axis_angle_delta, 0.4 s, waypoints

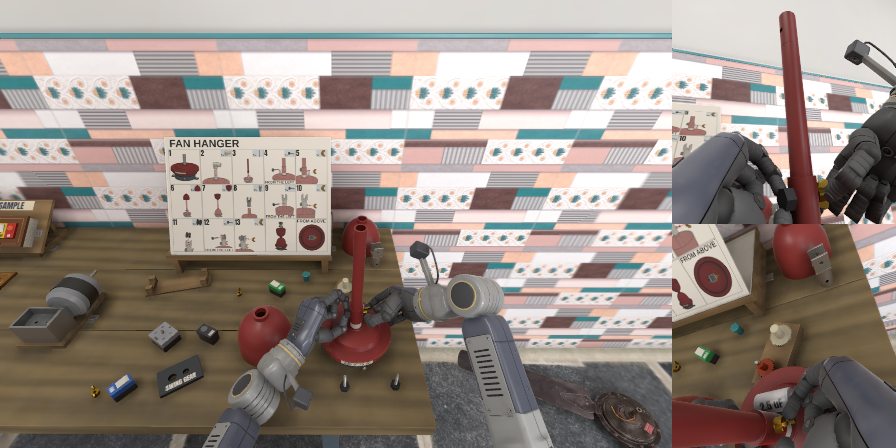R 525 -55 846, -14 85 -51, 86 -15 -48, 7, tips 13 31 106, 18 60 107, 6 45 63, -10 43 56, -22 42 51. L 536 -27 849, 51 -79 -34, -58 -3 -82, 2, tips 14 -34 107, 19 -58 107, 6 -45 63, -10 -43 56, -22 -41 51. Base. Head 0 36. Camera 122 0 1377, 81 0 -59, 0 -100 0

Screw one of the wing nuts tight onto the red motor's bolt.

right position: 0.5 -0.3 0.8; rotation: -0.13 -0.99 -0.02 18.5; gripper: 0.6; thumb: 0.4 0.1 0.0; index: 0.0 0.1 0.0; middle: 0.0 -0.1 0.8; ring: 0.0 -0.2 0.6; little: 0.0 -0.3 0.5
left position: -0.2 -0.2 0.0; rotation: 0.07 -0.70 -0.71 0.7; gripper: 0.0; thumb: 0.3 -0.7 -0.3; index: 0.2 1.3 -0.8; middle: 0.0 0.0 0.0; ring: 0.0 0.0 0.0; little: 0.0 0.0 0.0
base: 0.0 0.0 0.0
